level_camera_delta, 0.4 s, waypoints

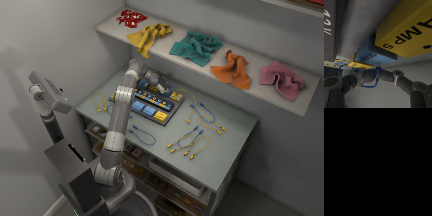R 52 1323 1373, 77 64 -5, 1 7 100, 5, tips 0 -16 157, 30 126 156, 0 12 160, -30 122 159. Base. Camera 1381, 0 74 67, 100 0 0

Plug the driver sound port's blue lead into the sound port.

R500500500500500500495t500505498i500500499m500491495r500500500 B500500500
